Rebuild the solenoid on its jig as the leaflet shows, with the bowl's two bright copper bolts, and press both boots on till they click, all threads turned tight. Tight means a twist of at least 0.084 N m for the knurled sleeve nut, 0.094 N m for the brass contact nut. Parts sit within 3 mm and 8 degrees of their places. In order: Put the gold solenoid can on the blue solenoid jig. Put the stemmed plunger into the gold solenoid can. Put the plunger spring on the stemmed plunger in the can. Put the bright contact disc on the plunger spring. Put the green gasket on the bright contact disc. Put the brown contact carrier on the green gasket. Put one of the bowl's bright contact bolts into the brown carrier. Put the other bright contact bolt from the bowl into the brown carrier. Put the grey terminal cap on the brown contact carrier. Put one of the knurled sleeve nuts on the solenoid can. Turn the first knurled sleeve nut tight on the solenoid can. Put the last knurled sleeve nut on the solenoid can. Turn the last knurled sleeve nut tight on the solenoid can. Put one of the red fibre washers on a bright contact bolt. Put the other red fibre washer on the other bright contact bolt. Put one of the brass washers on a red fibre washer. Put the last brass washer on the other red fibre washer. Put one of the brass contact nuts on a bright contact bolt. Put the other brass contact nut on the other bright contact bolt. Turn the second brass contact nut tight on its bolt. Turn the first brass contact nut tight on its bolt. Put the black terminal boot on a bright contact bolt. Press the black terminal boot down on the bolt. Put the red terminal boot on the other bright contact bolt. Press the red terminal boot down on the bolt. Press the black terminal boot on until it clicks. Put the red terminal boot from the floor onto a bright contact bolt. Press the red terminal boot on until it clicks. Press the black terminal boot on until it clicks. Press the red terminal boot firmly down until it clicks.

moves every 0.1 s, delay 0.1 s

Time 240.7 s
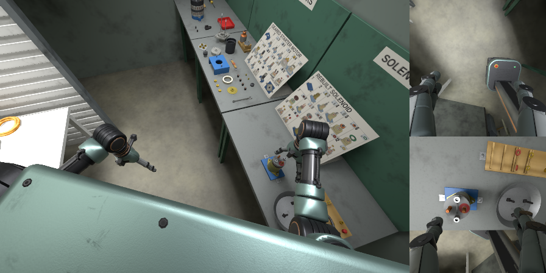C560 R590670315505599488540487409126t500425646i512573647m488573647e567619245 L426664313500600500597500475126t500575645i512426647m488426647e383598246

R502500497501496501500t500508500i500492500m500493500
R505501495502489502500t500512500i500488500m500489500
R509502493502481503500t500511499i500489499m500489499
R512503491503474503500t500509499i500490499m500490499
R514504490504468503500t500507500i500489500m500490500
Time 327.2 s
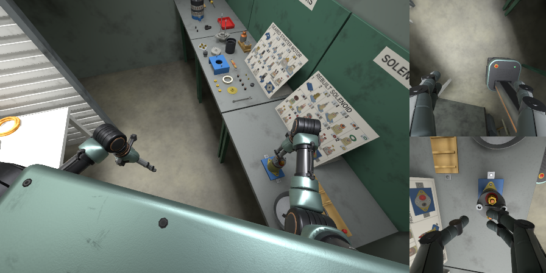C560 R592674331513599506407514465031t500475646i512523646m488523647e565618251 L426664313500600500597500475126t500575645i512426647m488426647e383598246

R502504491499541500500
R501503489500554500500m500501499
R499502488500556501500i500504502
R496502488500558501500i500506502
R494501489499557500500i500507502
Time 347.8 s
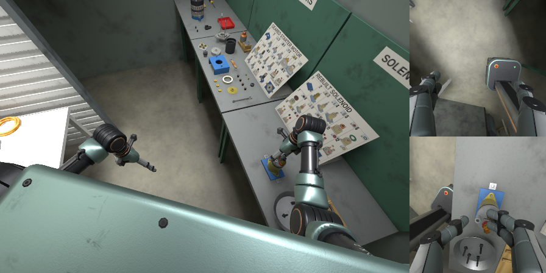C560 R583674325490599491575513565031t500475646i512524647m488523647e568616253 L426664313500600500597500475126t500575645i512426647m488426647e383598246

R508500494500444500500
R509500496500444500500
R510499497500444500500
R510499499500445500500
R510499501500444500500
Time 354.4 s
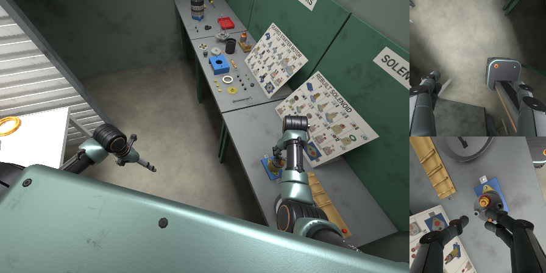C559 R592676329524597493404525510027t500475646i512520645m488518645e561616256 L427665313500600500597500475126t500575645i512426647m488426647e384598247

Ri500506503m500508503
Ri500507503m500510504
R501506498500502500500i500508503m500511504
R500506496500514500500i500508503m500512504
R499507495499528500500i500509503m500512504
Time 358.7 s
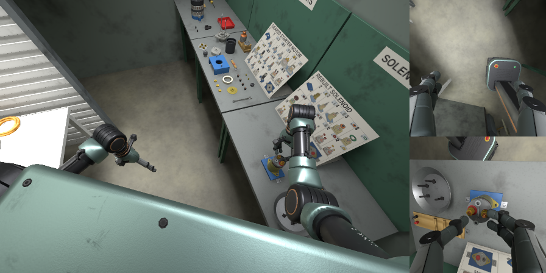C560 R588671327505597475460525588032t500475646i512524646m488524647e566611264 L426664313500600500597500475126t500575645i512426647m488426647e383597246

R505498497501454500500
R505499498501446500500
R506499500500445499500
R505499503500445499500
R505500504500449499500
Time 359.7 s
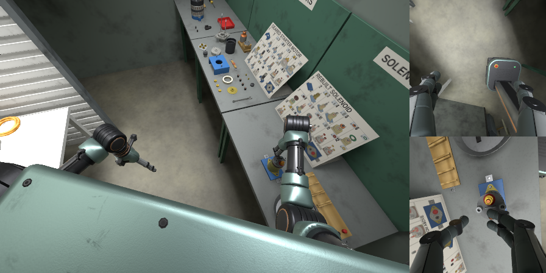C560 R593673330525597498404525490032t500475646i512524646m488524647e560617253 L426664313500600500597500475126t500575645i512426647m488426647e383598246

R499506498
R498507498
R498508498
R499507498
Rm500505502
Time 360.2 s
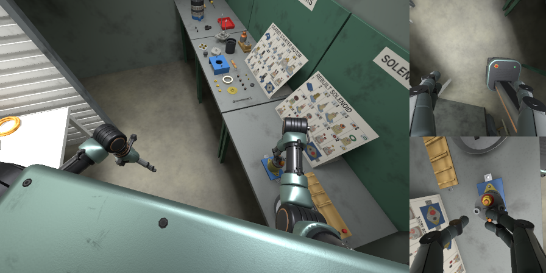C559 R592675330525597498404525490028t500475646i512521645m488519645e560617254 L427665313500600500597500475126t500575645i512426647m488426647e384598247

Ri500504502m500506502
Rm500507502
R501506498499502500500i500505503m500508503
R501506496499514500500i500506503m500509503
R501506494500528500500m500510503
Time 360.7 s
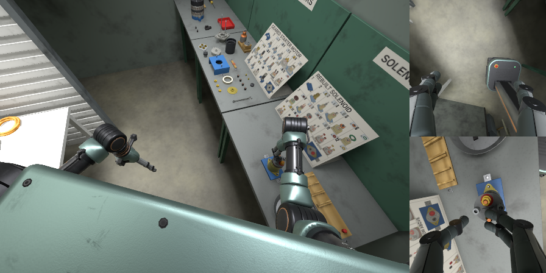C559 R592675330524597496403524498027t500475646i512520646m488519645e560617255 L427664313500600500597500475126t500575645i512426647m488426647e384598247

R500506493500534500500i500508503m500511503
R500506493499535500500m500511503
R499506493499536500500i500510502
R498507494499537500500m500512504
R497507494499536500500i500511503m500512504
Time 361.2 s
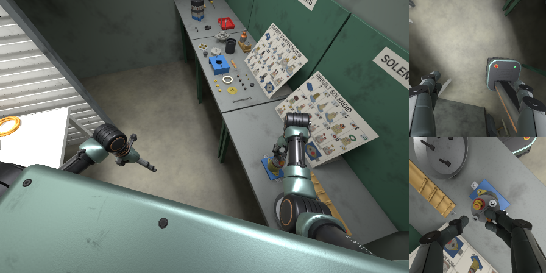C559 R591675327517597483421524556028t500475646i512520646m488520645e563614260 L426664313500600500597500475126t500575645i512426647m488426647e383598247

R497506494499534500500i500512503m500513504
R498506496499522500500i500513503m500514504
hold
Ri500514502m500514504
Rm500515504
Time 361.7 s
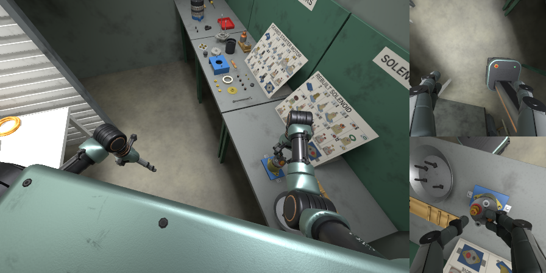C559 R590675326512597479442524578029t500475646i512520646m488522646e565613262 L426664313500600500597500475126t500575645i512426647m488426647e384598247

Ri500515502
R500503497i500515502m500515504
R501499497i500516502m500515504
R500495498m500514504
R497491501499503501500
R493489507m500510503
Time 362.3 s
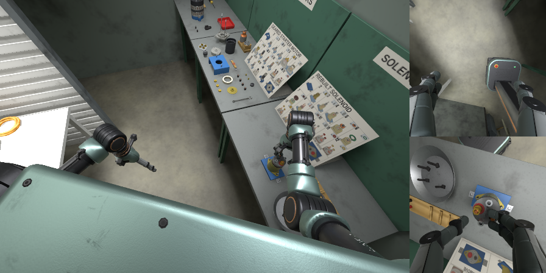C560 R590674324512597478442525577036t500475646i512527648m488528648e564613260 L426664313500600500597500475126t500575645i512426647m488426647e383598247

R491491510i500506500m500501500
R494495507i500493499m500491498
Ri500489498m500489497
Ri500490499m500491498
Ri500494499
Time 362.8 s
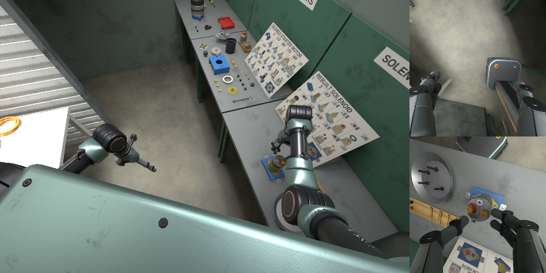C560 R588671328511597477443525579035t500475646i512528647m488527648e564612263 L426664312500600500597500475126t500575645i512426647m488426647e383597246

hold
hold
R500499499
hold
hold
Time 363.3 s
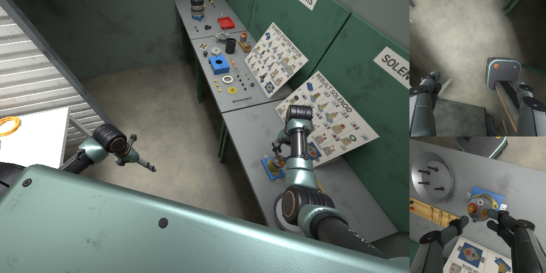C560 R588671328511597477443525579032t500475646i512524647m488524647e564612263 L426664313500600500597500475126t500575645i512426647m488426647e383597246

hold
R502500498500479500500
R504500498500459500500
R504500499500454500500
R504499501500453500500
R504499502500453500500
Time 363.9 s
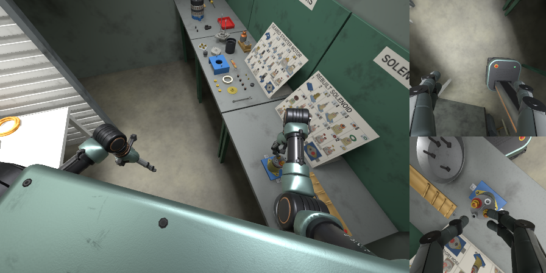C560 R590671328521597486410524536032t500475646i512524646m488524647e560615257 L426664313500600500597500475126t500575645i512426647m488426647e383597246

R504500503500452500500
R503500504500453500500
R502500504500456500500
R502501503501472500500
R503503501
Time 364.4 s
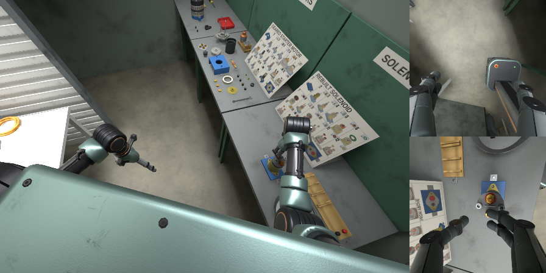C560 R591671331524597507413524456032t500475646i512524646m488524647e559619249 L426664313500600500597500475126t500575645i512426647m488426647e383598246

R503505500500499500500
R503506501
R501506500
R500506498
R498507497
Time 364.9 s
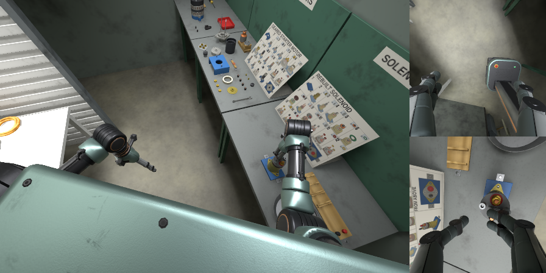C560 R592675332524597507415524453032t500475646i512524646m488524647e559618250 L426664313500600500597500475126t500575645i512426647m488426647e383598246

R498508497
R499508497i500501501
R500507498m500504501
Ri500504502m500506502
Ri500505502m500507502
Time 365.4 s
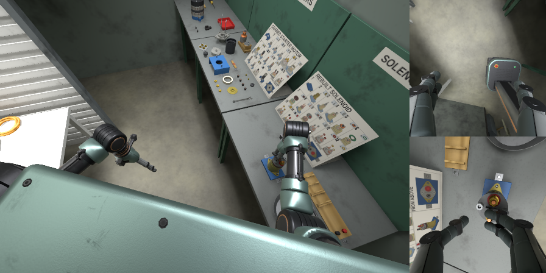C559 R591676332524597508415524454027t500475646i512520645m488519645e560619250 L427665313500600500597500475126t500575645i512426647m488426647e384598247

R501506498500502500500i500506502m500508502
R501506497500512500500i500507503
R502506495500522500500m500509503
R501506494500527500500i500508503m500509503
R501507494499528500500i500509503m500509503
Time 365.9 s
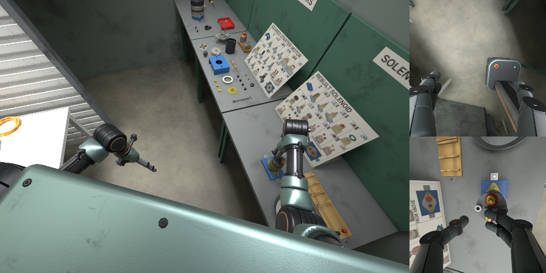C559 R592675331525597502406524478028t500475646i512519646m488522645e560618253 L427664313500600500597500475126t500575645i512426647m488426647e384598247

R500507494499528500500i500511503m500509503
R500507494499529500500i500513503m500509504
R499507494499529500500i500514503
R499507494499528500500i500515502
R499507495498519500500i500517502
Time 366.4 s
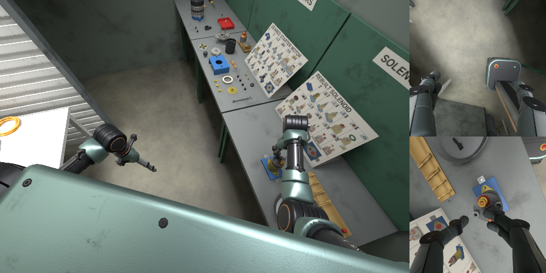C559 R592675329522597491407524526029t500475646i512517646m488525645e561616257 L426664313500600500597500475126t500575645i512426647m488426647e383598247

Rm500506505
Ri500520503
Ri500521503m500503503
R498505498i500522503
R499502498i500523503m500501502
R500498497i500524503
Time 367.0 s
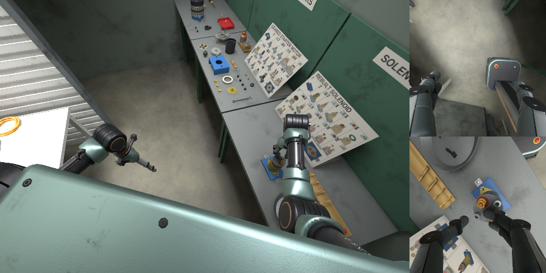C559 R592675328522597489408524532032t500475646i512519646m488529648e562615258 L426664313500600500597500475126t500575645i512426647m488426647e383598247

R499494498i500524502m500498501
R496491499i500523501
R490491501m500493499
R488492502i500499500m500495498
R492495502i500486499
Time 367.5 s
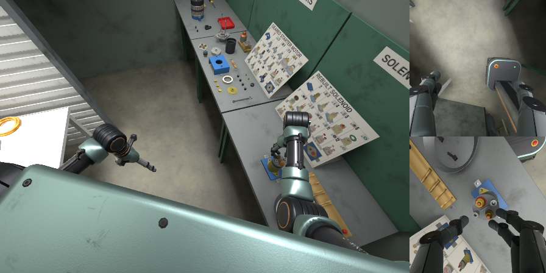C560 R590672328521597487408524532042t500475646i512542648m488526649e560615257 L426664313500600500597500475126t500575645i512426647m488426647e383598246

Ri500484499
Ri500488499m500499499
Rm500500499
hold
hold
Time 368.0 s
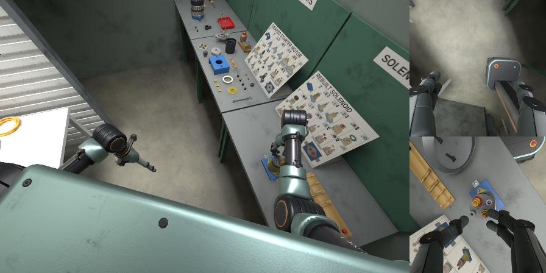C560 R588671328522597487408525532032t500475646i512524647m488523647e559615258 L426664313500600500597500475126t500575645i512426647m488426647e383597246

hold
R500499499
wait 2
R501494498500499500500
R502490497500495501500
R506494493501479505500
